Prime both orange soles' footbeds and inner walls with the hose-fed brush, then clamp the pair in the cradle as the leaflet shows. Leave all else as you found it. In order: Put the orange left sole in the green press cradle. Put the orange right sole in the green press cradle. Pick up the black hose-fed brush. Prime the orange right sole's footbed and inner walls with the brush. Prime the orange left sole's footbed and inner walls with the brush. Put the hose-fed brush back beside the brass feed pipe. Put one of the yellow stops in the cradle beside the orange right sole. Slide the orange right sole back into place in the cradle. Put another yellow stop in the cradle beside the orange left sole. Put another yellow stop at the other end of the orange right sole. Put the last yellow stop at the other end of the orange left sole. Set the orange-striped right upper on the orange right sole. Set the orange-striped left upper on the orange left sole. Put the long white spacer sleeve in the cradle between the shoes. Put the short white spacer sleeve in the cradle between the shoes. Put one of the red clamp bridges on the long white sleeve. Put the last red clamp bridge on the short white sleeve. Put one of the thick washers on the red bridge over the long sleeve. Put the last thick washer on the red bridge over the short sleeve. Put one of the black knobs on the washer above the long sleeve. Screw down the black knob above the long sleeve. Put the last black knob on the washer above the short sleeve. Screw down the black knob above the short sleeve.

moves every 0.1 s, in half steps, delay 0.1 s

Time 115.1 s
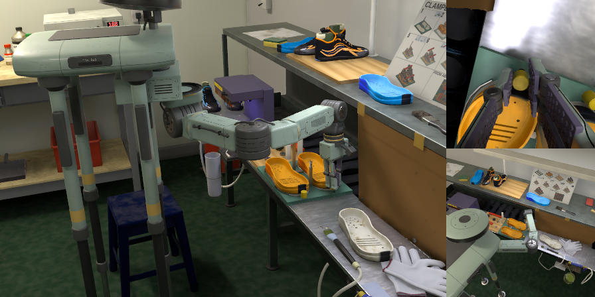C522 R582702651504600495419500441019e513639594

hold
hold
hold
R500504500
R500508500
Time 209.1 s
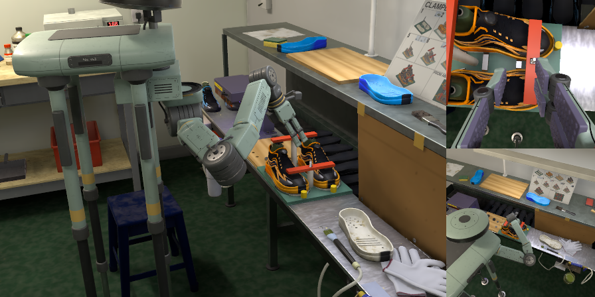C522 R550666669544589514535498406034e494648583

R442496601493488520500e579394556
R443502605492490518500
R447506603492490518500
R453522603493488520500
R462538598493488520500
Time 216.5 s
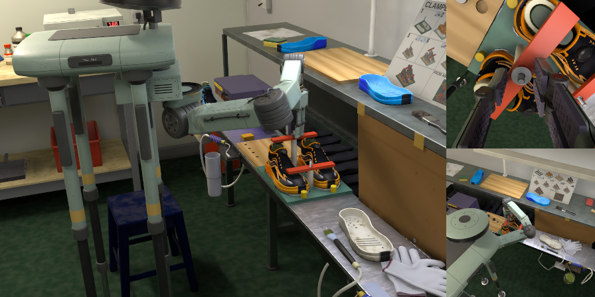C522 R554671698500600500578500437032e528622613

R496428517500486500500
R494468541500480500500
R491524561500476500500
R490566570500478500500
R490578570500480500500
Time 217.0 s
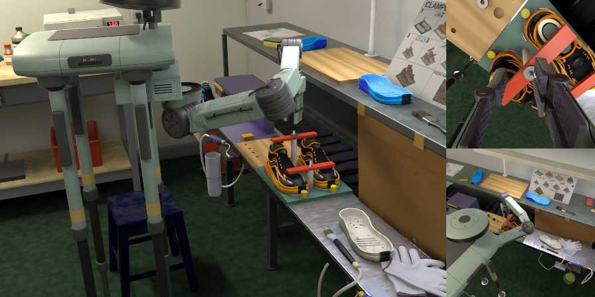C522 R552665708500600500587500450032e534620622

R488582571500480500500
R487584569500480500500
R489584568502480499500e536548555
R489582566502480499500
R490578564502482499500
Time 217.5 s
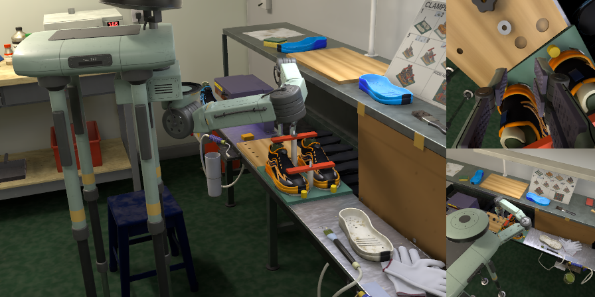C522 R550684724500600499593500464032e542628634

R492566552502484499500
R494552534502490499500
R497536516502496499500
R500518504
hold
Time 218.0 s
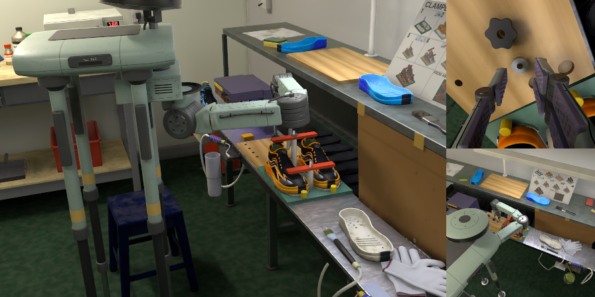C522 R548701735500600500597500475032e547636645

R500500500500500500500
hold
R500502500
R500514500
R498526501
R498532501
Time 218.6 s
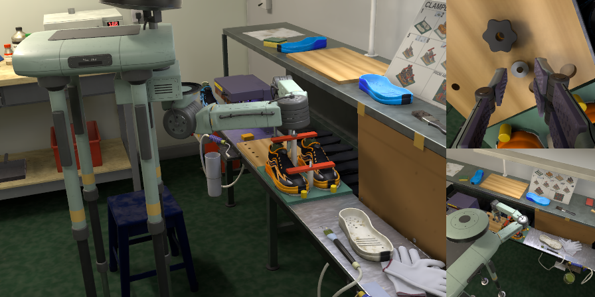C522 R548703735500600500597500475032e547637645

R500526500
R500516500
hold
hold
R500500500500500500487
hold
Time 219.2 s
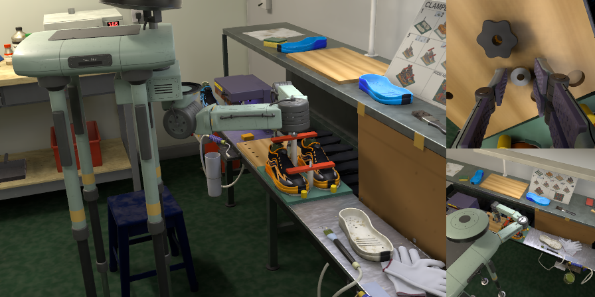C522 R548708735500600500597500475032e547640645

hold
hold
R500500500500500500494
hold
hold
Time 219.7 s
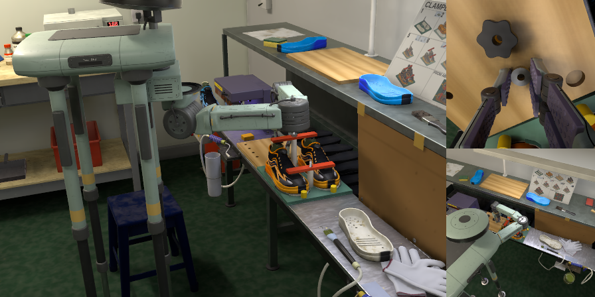C522 R548708735500600500597500475022e547640645

R501482497
R503460490500498500500
R507440472500492500500
R510430453500488500500
R513422444500486500500
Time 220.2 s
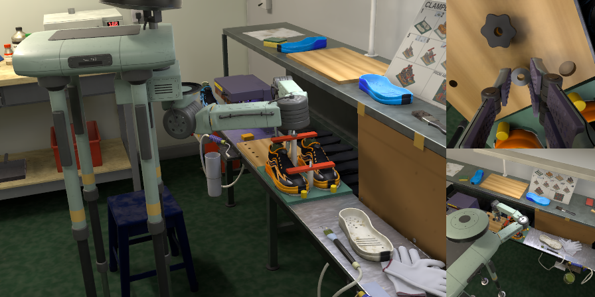C522 R549698732500600500598500479022e545634639

R514416439498486501500
R513412437498484501500
R514412435498484501500
R515414437498484501500e472476453
R514414435498484501500
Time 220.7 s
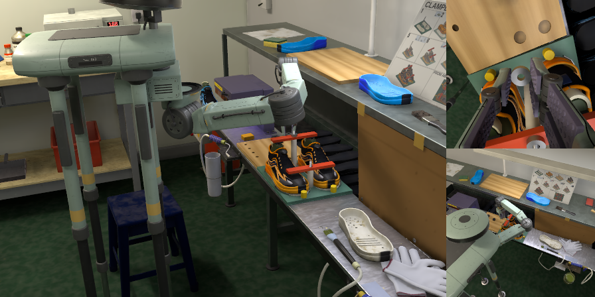C522 R552676716500600500600500492022e538625625

R516420430498484501500e460462451
R518434423500484500500e450454446
R522462411500482500500e448480436
R522498404501480502500e445498433
R523530402498482501500e443506434
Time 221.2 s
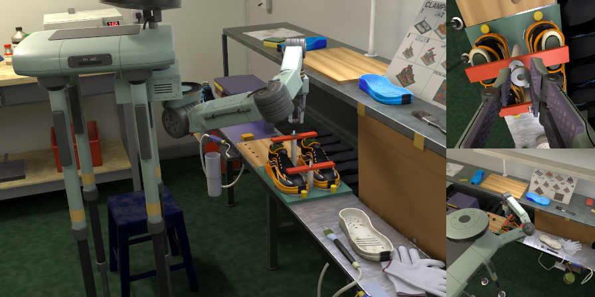C522 R556660698501600501600499506022e528619614

R521548407498484501500e447518439
R520558411500484500500e455542442
R519560414500484500500
R517556421499486498500
R514554430497488499500
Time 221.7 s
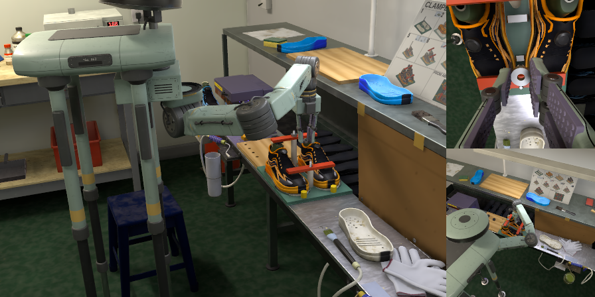C522 R562674671500600501597500523022e512629595

R510544458498492501500
R504534483
R501520497
hold
hold
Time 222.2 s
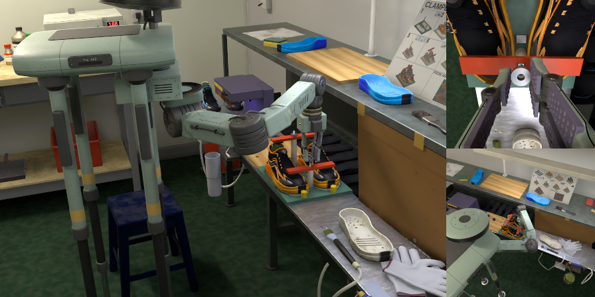C522 R564683664499600500596501528022e510633592

hold
R500502500
R500506500
R500510500
R500512500
R498512501
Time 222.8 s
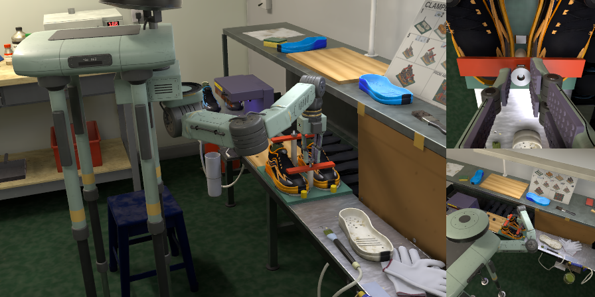C522 R564685664500600500596500527022e510634592

R498512501
R500512500
R500512500
R500512500
R500510500
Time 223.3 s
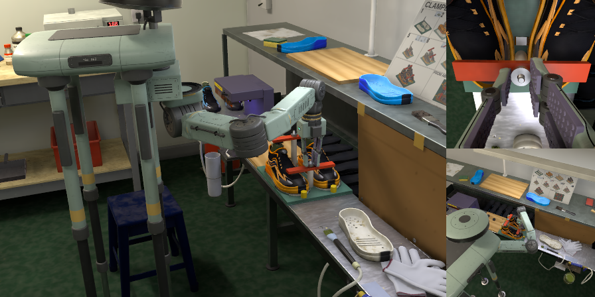C522 R564688664500600500596500527022e510636592

hold
hold
R500502500500500500510
hold
hold
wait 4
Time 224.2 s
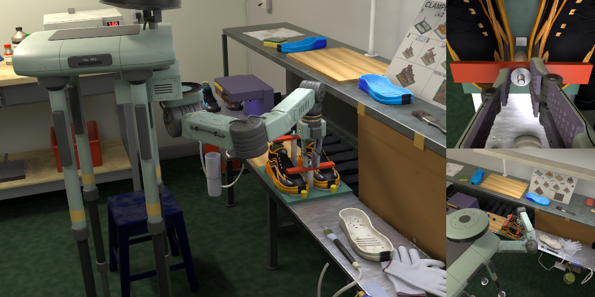C522 R564688664500600500596500527025e510636592

hold
hold
hold
R499480503
R499460509500498500500
R493448533499490498500
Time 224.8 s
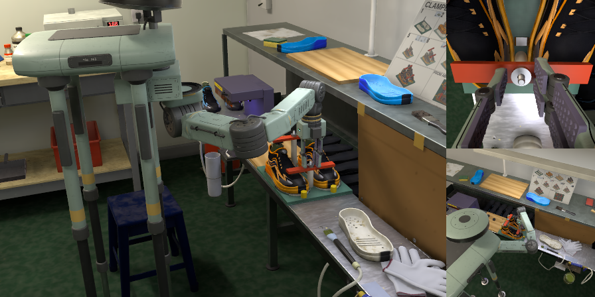C522 R564686664500600500596500528032e510634593

R488450560500480500503
R483448581500474500500
R481444592500470500503
R479444598500468500500
R478446596500468500500
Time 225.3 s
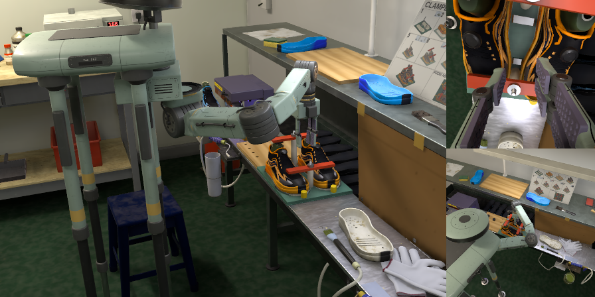C522 R560672683500600500588500547036e522625605

R478452596501468502500
R478460602503466501504
R478490602502464499500
R477520603500464500500
R479550598500464500500
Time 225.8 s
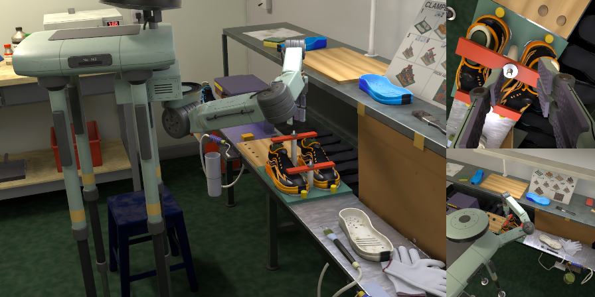C522 R554663708500600500570500571040e536621624

R481566591502466499503
R482574584502468499500
R482576584502468499500
R482576584502470499500
R481574580502470499500
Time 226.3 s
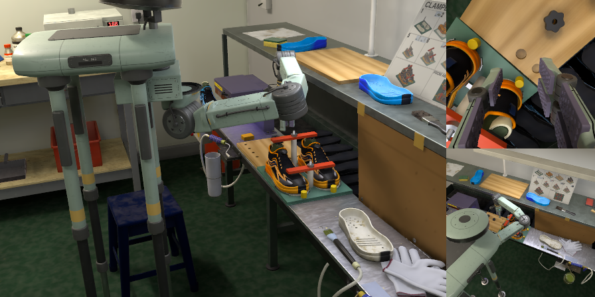C522 R550679730500600500548500588043e544627640

R483566575500472500500
R487558563500476500503
R493544537502486499500
R496534517502494499500
R500518506
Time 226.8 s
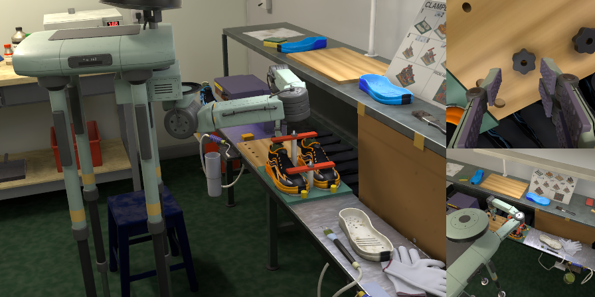C522 R546696747500600500527500596046e549636657

R501506502
hold
hold
hold
hold
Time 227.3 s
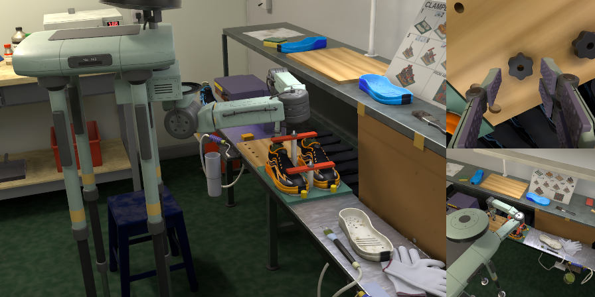C522 R546697747500600500527500596046e549636657

R500518500500498500500
R500534500
R498540501501498502500
R498532501
R500520500
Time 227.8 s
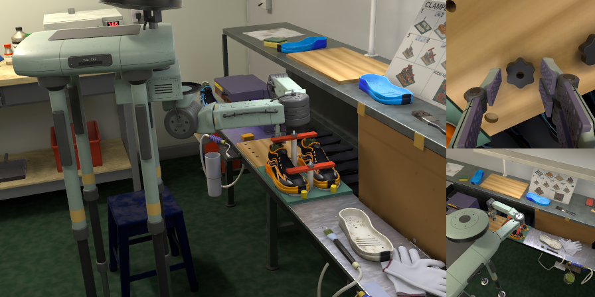C522 R545704748500600500526500597046e549639657

hold
hold
R498500501500500500481
hold
R500500500
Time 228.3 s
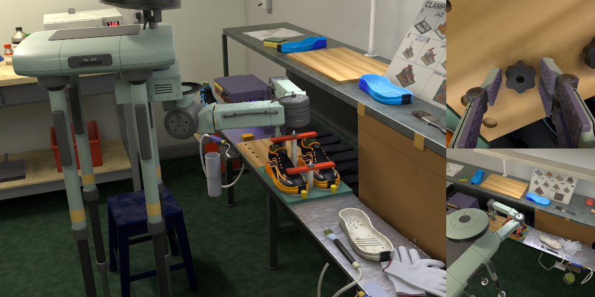C522 R545705748500600500526500597040e549640657

hold
hold
hold
hold
R500500500500500500490
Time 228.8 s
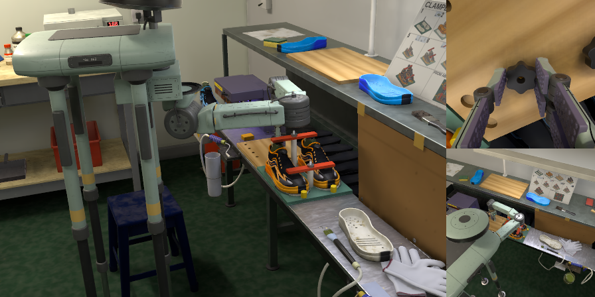C522 R545705748500600500526500597034e549640657

hold
hold
hold
hold
R499480498500498500500
R500460496500496500500
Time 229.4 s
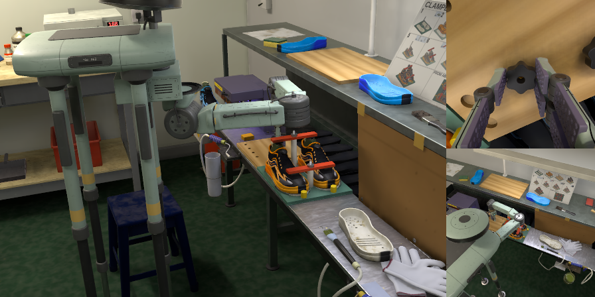C522 R545705748500600500526500597034e549640657

R503450480500486500500
R507450463500476500500
R509446450500468500500
R511442445500464500500e487482449
R511440443500462500500e486488445
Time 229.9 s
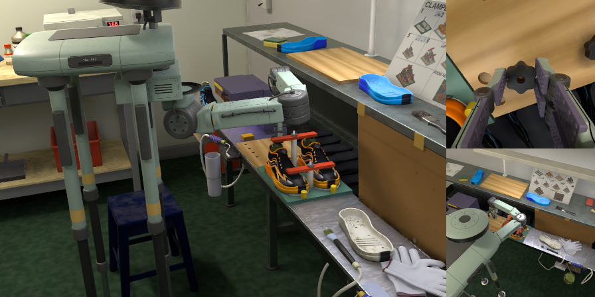C522 R547692739500600501507499600034e547634647

R511442443498462501500
R509442443498462501500
R511442445498462501500
R511442445500462500500e477474451
R511442443498462501500e471454451
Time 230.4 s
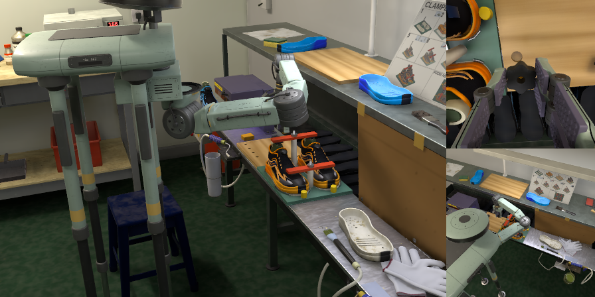C522 R549676724500600501472499596034e542629634

R509442443498462501500e470458454
R511444443500462500500e465460453
R512458436500462500500e461466448
R514470430500462500500e463484446
R511486434498466501500
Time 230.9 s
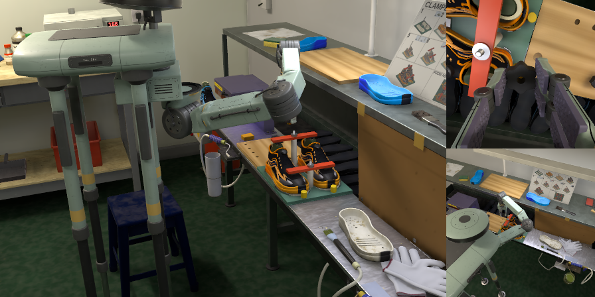C522 R552664710500600501444499583034e535621623

R511500443498472501500
R507514463498482501500
R504524482500492500500
R500520496
hold
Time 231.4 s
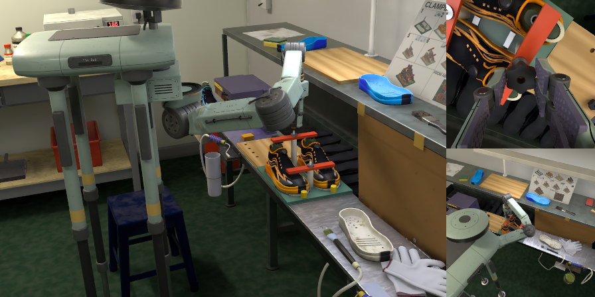C522 R554664698499600500428499570034e530625614

hold
hold
R500502500
R499504498
R499506498
R500510500
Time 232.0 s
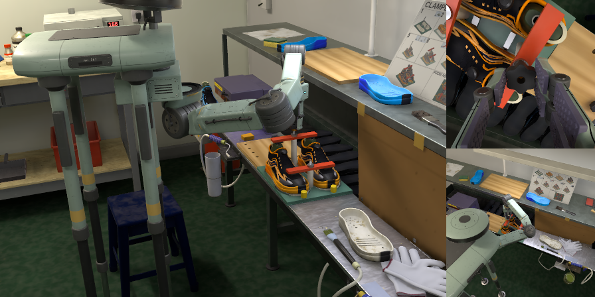C522 R554666698500600500428499570034e530626613

R500512500
R500512500
hold
hold
R500500500500506500500
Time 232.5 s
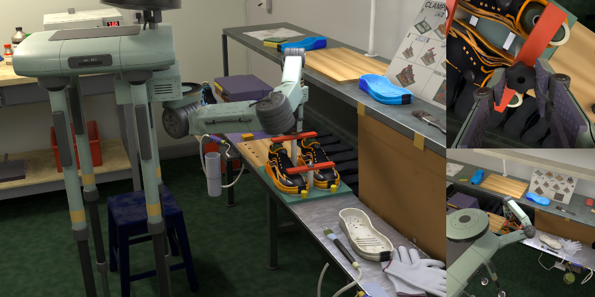C522 R554668698500600500428499570034e530627613

R500500500500538500500
R500502500500574500500
R500502500498602501500
R498502501498610501500
R500502500500612500500
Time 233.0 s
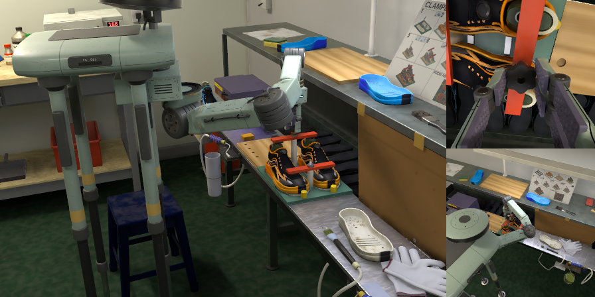C522 R554668698500600500467499594034e528622613

R500502500500614500500e479448501
R500502500498616501500e488466502
R500502500498616501500e494484502
R500502500498614501500e503502503
R500502500498614501500e501498502
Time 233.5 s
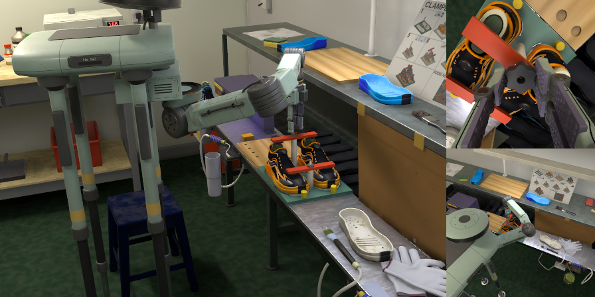C522 R554668698500600501563499577034e525614613

R500502500498616501500e503502501
R500502500498614501500e501498502
R500502500500614500500e503502501
R500502500500614500500e501498502
R500502500501614502500e503504501
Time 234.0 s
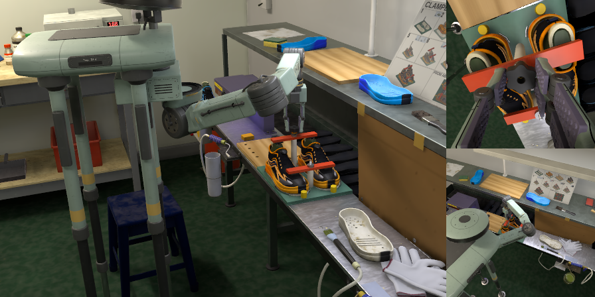C522 R554668699501600500597499475034e525613613

R500502500501614502500e501500502
R500502500500614500500e504510500
R500502500500612500500e500500500
R500502500501616502500e500500500
R500502500501614502500e498494501
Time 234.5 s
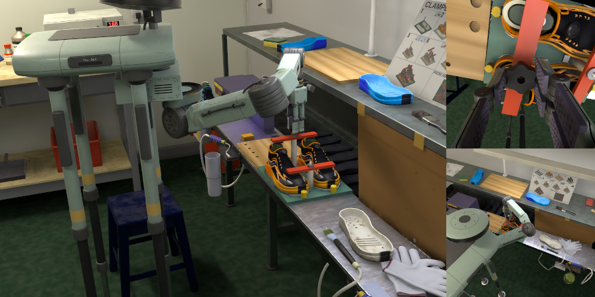C522 R554668699501600500538500408034e525614613

R500502500500614500500e506514498
R500502500500614500500
R500502500500616500500e499500498
R499502498500616500500e497498497
R499502498500606500500e497496497
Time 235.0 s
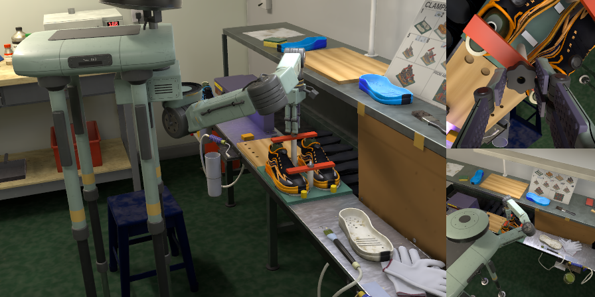C522 R554668698500600499432500426034e525613613

R500502500500594500500e501504497
R500500500500560500500
hold
hold
hold
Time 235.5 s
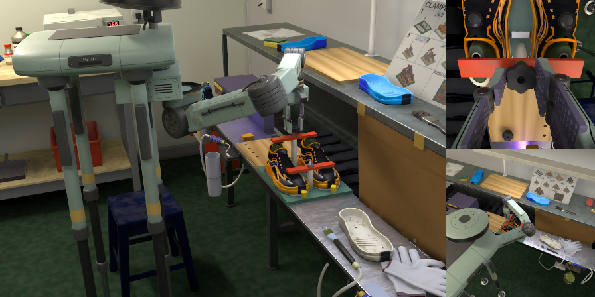C522 R554669698500600500404500473034e525613613

R500502500502500499510
R500502500502494499500
R500502500500462500500e507520497
R500500500500424500500
R501500502500398500500
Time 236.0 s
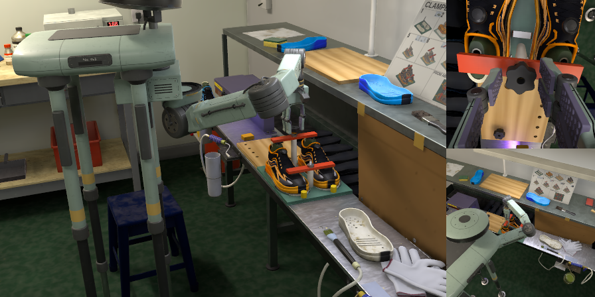C522 R554669698500600500415500448044e526617613

R501500502500390500500e520546503
R499500503500384500500e516538503
R500500500500386500500e504510500
R498500501500386500500
R498500501500384500500e498494501
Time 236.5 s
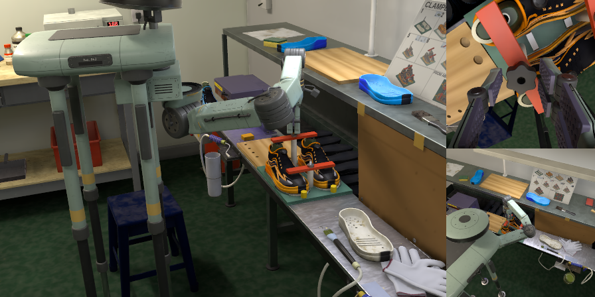C522 R554669698500600500488500401044e529623613

R500502500500384500500
R499498498500388500500e497496499
R498498501500384500500e500498500
R500500500500386500500e502504499
R500502500500384500500e499500498
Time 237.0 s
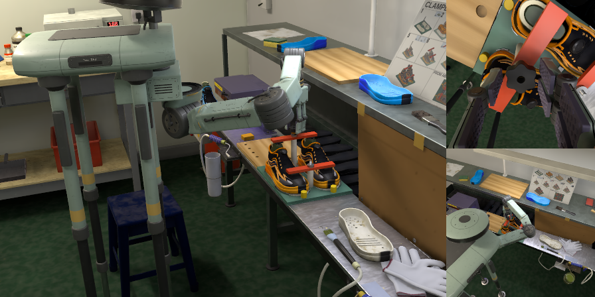C522 R554669699500600500585500448044e529624613

R500502500500386500500e497496499
R497500499500384500500e495490498
R498498501500386500500
R500500500500384500500e497494499
R500500500500384500500
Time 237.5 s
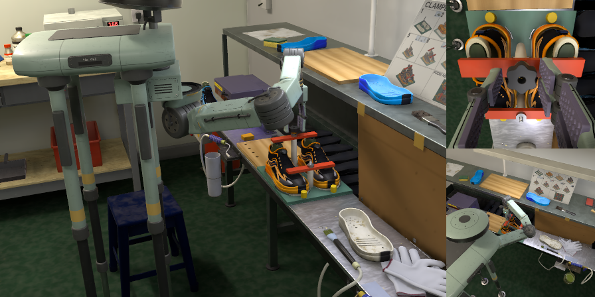C522 R554669699500600500593500536044e529623613

R501500497500386500500e497496499
R500500500500384500500e499500498
R501500497500386500500e500502500
R500500500500386500500e499500498
R502500499500386500500
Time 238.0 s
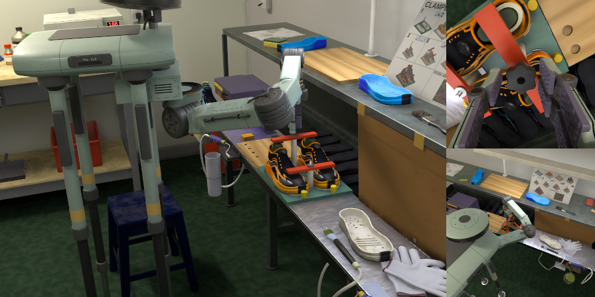C522 R554669698500600500506500600044e529623613

R500500500500386500500e498496501
R500500500500392500500e498496501
R501500497500404500500
R500500500500442500500
R502502499500476500500
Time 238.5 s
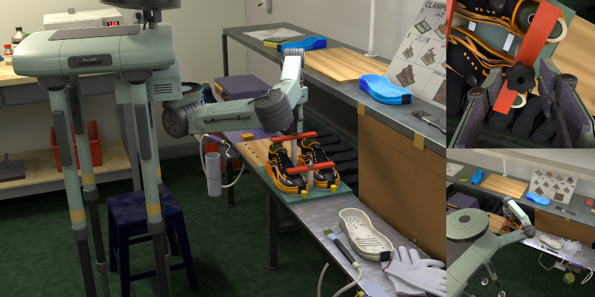C522 R554669698500600500430500571044e529626613

hold
R500500500500500500483
hold
hold
hold
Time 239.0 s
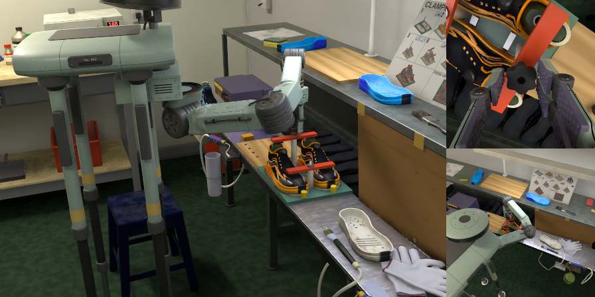C522 R554669698500600500428500569036e530626613

hold
hold
hold
R500500500500500500490
R500500500500508500500
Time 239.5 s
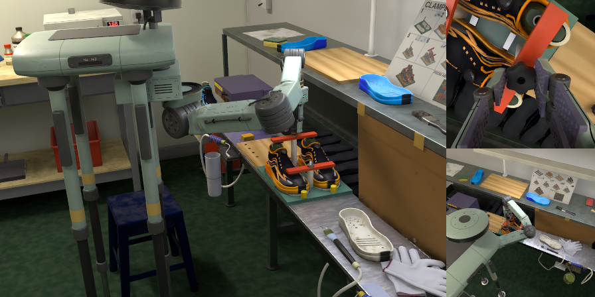C522 R554669698500600500428500569034e530626613

R500500500500540500500
R500500500500576500500
R500500500500600500500
R500500500500608500500
R500500500498614501500e482448503
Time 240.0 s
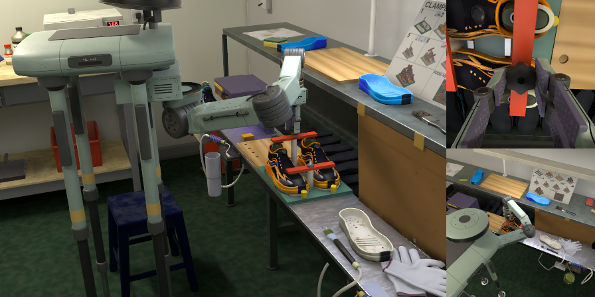C522 R554669698500600500486500599034e527619612

R500500500500614500500e482454504
R500500500500614500500e494484502
R500500500498616501500e501498502
R500500500500614500500e501500502
R500500500500616500500e499496503
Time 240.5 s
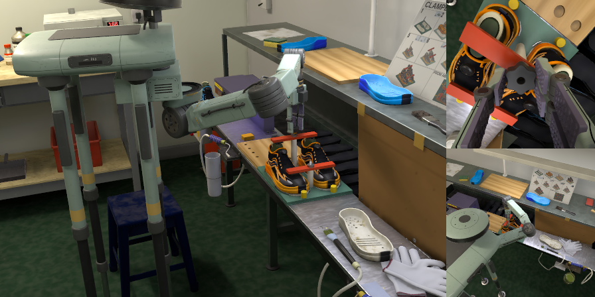C522 R554669698500600500578500563034e525614613

R500500500498614501500e503502503
R500500500500614500500e501498502
R500500500500616500500e503502501
R500500500500614500500e499494503
R500500500500616500500e503504501
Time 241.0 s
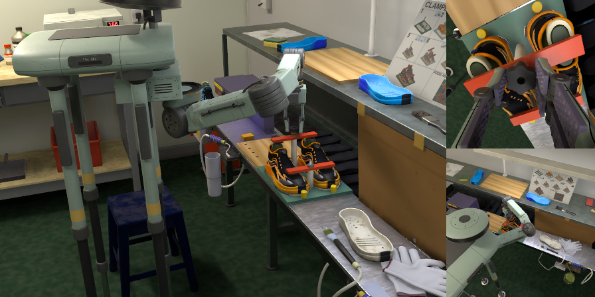C522 R554669699500600500594500466034e525614613

R500500500500616500500e500500500
R500500500501616502500e502504499
R500500500500614500500e500500500
R500500500500614500500e502504499
R500500500501614502500e497498499
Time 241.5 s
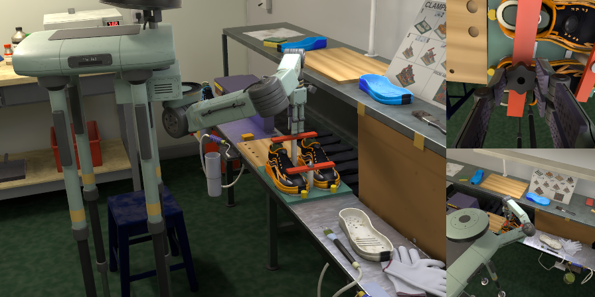C522 R554669699500600500529500404034e525614613

R500500500500616500500e500502500
R499500498500614500500
R499500498500616500500e499500498
R500500500500612500500e499498498
R500500500500610500500e506512498
